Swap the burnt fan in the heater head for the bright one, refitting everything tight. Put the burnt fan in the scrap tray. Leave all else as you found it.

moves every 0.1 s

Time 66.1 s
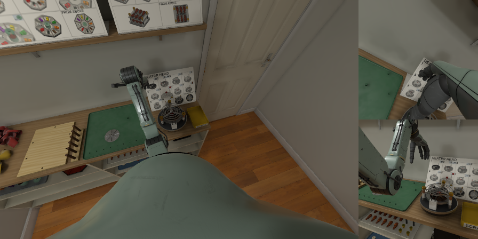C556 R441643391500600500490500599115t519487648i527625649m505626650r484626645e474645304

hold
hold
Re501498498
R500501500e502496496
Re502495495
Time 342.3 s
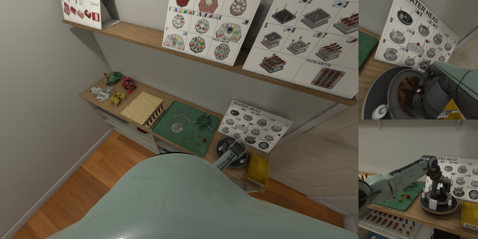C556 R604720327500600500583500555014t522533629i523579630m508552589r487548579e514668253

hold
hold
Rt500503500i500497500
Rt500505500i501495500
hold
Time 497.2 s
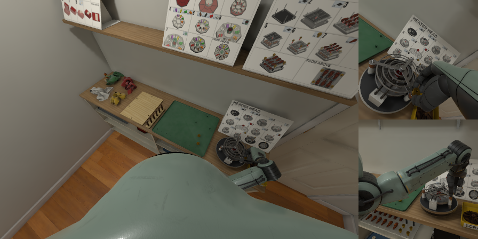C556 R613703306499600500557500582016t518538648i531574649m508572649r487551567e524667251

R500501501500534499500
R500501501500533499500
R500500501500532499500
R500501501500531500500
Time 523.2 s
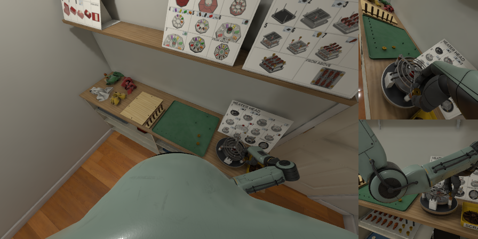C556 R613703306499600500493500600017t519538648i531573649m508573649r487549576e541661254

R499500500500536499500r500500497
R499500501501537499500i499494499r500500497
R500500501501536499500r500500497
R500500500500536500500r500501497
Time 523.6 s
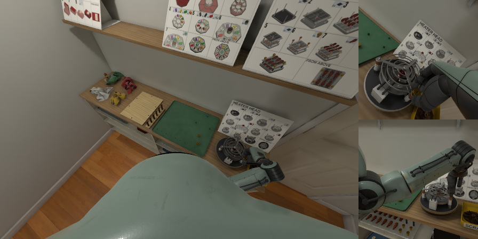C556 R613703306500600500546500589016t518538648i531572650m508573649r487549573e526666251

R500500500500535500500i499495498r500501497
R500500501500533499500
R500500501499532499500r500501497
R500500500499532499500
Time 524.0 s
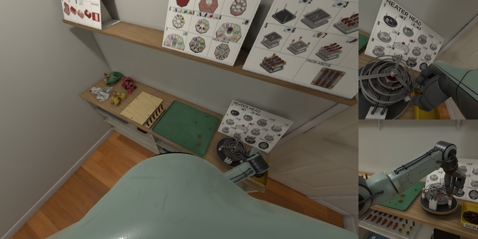C556 R613703306499600500584500555016t518538648i531572649m508573649r487550569e516668250

R500500500500531499500
R500500500500531499500r499502499
R500500500500532500500
R500500500500532500500
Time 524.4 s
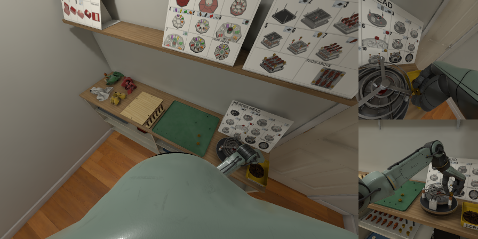C556 R613703306500600501600500510016t519538648i531572649m508573649r486552568e514668251

R500500501499532500500
R500500501499534500500
R500500500500536500500
R500500500500536501500
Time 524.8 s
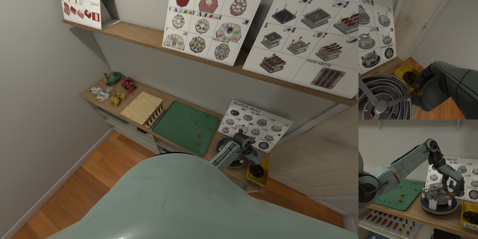C556 R613703306501600501591500458016t519538648i531572649m508573649r486552568e519667258

R501500500499535501500
R500500500499530501500
R500500500500523500500
R500500500500513500500
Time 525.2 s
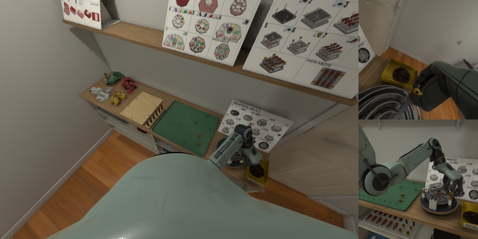C556 R613703306501600500567499426016t518538648i531572649m508573649r486552568e527663267

hold
hold
R500500499500499501500t502509498i499496499m500496499
R500500500500498501500t501503499i500499499m500499499
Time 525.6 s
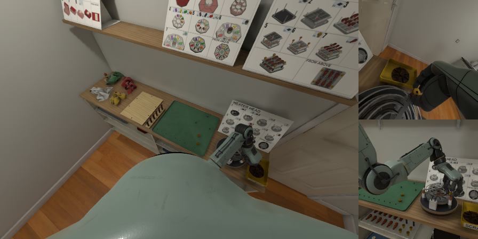C556 R613703306500600500566500425016t519537648i531572649m508573649r486552568e528663268

R500500500500490500500t500499500i500501500m500501500
R500500500500481500500
R500500499500473500500t500499500i500501500m500501500
R500501500500467500500i500501500m500501500
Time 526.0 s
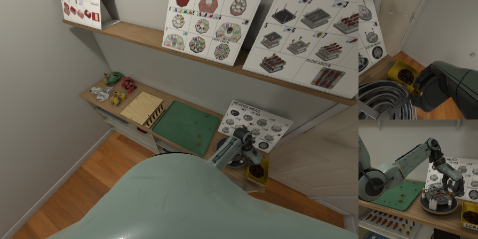C556 R613703306500600499587500450020t519535649i531574649m508575649r486552568e523665263

R500500500500464500500t499498500i500503500m500503500
R500500500501464500500t500496500i500506500m500506500r500498503
R500500499501465499500t500495500r501497507
R499500499501466499500t501498500r501497508
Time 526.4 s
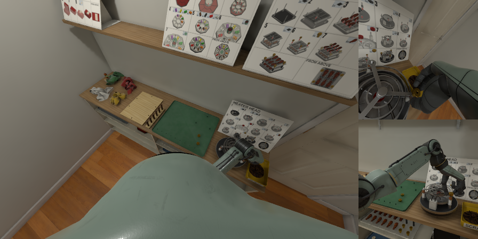C556 R613703306500600499600500502030t519531649i531580649m508580649r486549573e516668254

R499500499501468500500r500499507
R500500500501469500500r500499505
R501500500501469500500
R501500500501470500500r500500502
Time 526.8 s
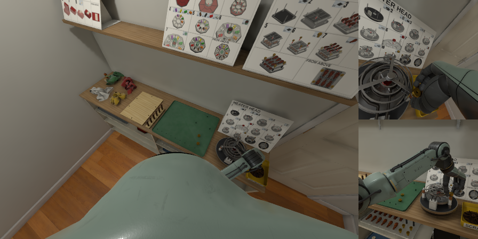C556 R613703306500600500588500548030t519531648i531580649m508581649r487548579e515669250

R500500500501469500500
R499500499500468500500
R500500499500467500500
R501500500500466501500
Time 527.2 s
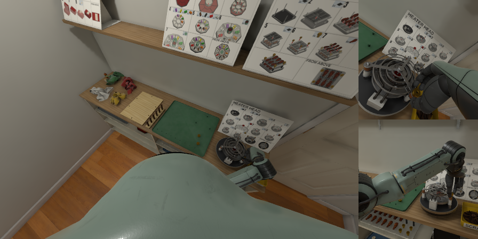C556 R613703306501600500555500584030t519531648i531580649m508581649r486549580e520668250

R500500500500465501500
R500500500501464501500
R500500500500464501500
R500500500500464501500
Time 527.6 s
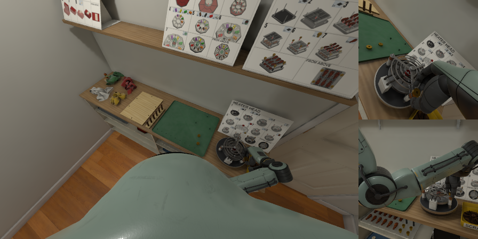C556 R613703306501600500503500600030t519531648i531580649m508581649r486549580e533664252

R500500500500464501500
R500499499499469501500
R500499500499476501500
R500500500500486501500
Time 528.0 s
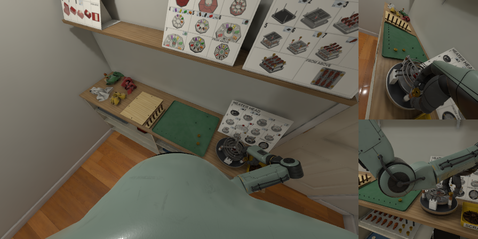C556 R613703306501600501462500592030t519531648i531580649m508581649r486549580e546658256

hold
hold
R499499500
hold
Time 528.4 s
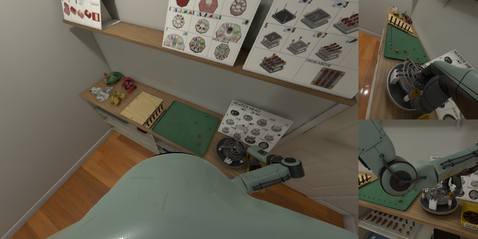C556 R613703306500600501460500592030t519531648i531580649m508581649r486549580e548657256

Rt500503500i499499500m500498500
Rt500505500i499497500m500496500
hold
Rt500504500i500497500m500496500
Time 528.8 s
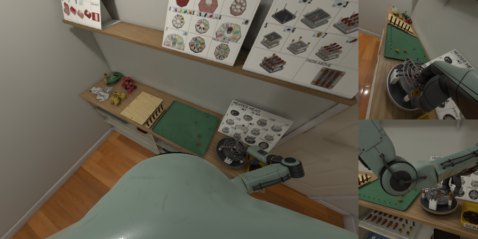C556 R613703306500600501460500592024t519535649i530578649m508577649r486549580e548657256

R500500500500501500500t500499500i500497501m500496501
Rm500496501
Ri500496500m500495500
Ri500494500m500494500
R500500500500505500500i500494500m500499500
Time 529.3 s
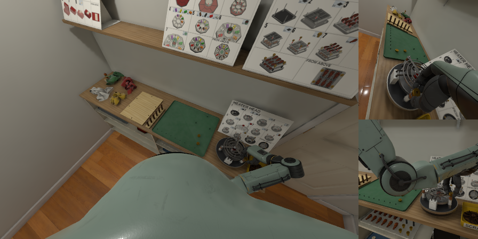C556 R613703306500600501461500592020t519533649i531573650m508572651r486549580e548658256

R500500499500514500500t501503500i500499500m500498499
R500500498500522500500t501509498i499498498m500496497r500500498
R499500499500530500500t501514497i499496498m500493497r500500496
R499500500500535500500t501514496i499494497m500492496
